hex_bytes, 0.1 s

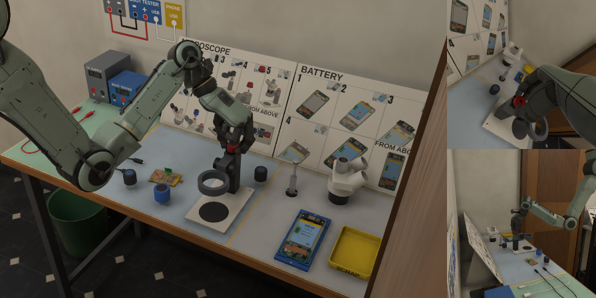R 35 695 974, 1 100 0, 90 -1 -43, 21, tips 15 34 148, 31 73 149, 7 76 151, -13 51 67. Base. Camera 863, 1 59 81, 100 -1 0

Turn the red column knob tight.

8008008007F48087DFEFB79B72683382285081880C87F833800800800800800800
